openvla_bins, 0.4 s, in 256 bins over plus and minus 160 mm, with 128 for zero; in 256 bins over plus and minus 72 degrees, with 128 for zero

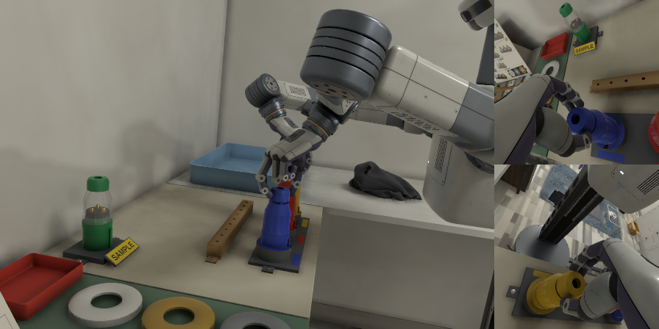R 121 10 1104, -9 98 20, 87 17 -46, 39, tips 16 18 125, 24 72 125, 6 72 126, -10 40 66, -21 39 60. L 69 55 876, -9 97 22, 94 2 33, 39, tips 15 -19 124, 24 -72 126, 6 -73 125, -10 -40 66, -22 -39 60. Camera 1171, 9 -97 -21

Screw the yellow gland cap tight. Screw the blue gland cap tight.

128 128 128 128 128 128 56 130 144 124 127 124 127 128 123 126 128 128 126 128 128 126 128 128 128 128 128 128 51 130 100 117 127 141 124 128 142 124 128 128 125 128 128 126
